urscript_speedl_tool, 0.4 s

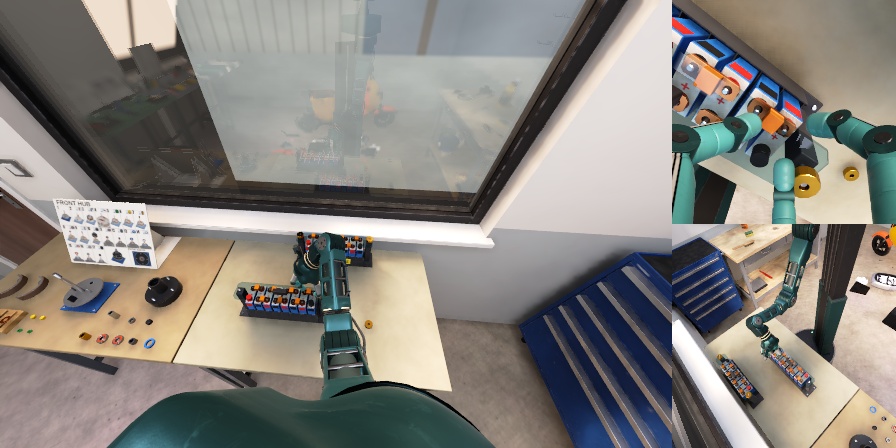R -85 725 392, 0 100 0, 100 0 5, 41, tips 0 -29 152, 25 15 152, -24 14 152. Base. Head 34 46. Camera 1731, 0 72 70, 100 0 0

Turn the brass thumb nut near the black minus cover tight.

speedl(in_tool([0.025, 0.040, 0.001, 0.00, 0.00, 0.00]), a=5)
rq_move(186)
set_thumb([0.000, 0.000, 0.000])
set_index([0.000, 0.000, 0.000])
set_middle([-0.004, 0.003, 0.003])
set_base([0.000, 0.000, 0.000])
set_head([0.00, 0.00])
